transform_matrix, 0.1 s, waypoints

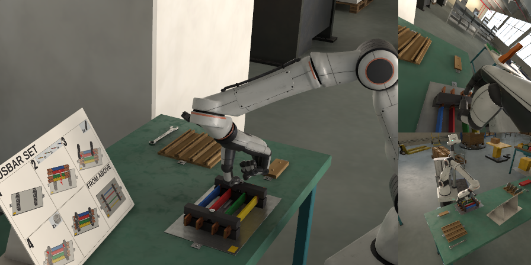R 474 183 919, -2 -6 -100, -11 -99 6, 3, tips 24 48 154, 25 85 157, 9 61 104, -14 57 91, -31 57 81. Base. Camera -545 1387 1772, 64 -65 -41, -70 -72 4
matrix: 0.994 -0.108 -0.016 0.474 -0.108 -0.993 -0.055 0.183 -0.010 0.057 -0.998 0.919; gripper: 0.003; thumb: 0.024 0.048 0.154; index: 0.025 0.085 0.157; middle: 0.009 0.061 0.104; ring: -0.014 0.057 0.091; little: -0.031 0.057 0.081
base: 0.000 0.000 0.000

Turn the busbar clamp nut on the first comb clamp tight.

matrix: 0.985 0.174 0.016 0.474 0.174 -0.983 -0.059 0.181 0.005 0.061 -0.998 0.921; gripper: 0.004; index: 0.025 0.084 0.156; middle: 0.009 0.061 0.106; ring: -0.014 0.057 0.094; little: -0.030 0.056 0.083
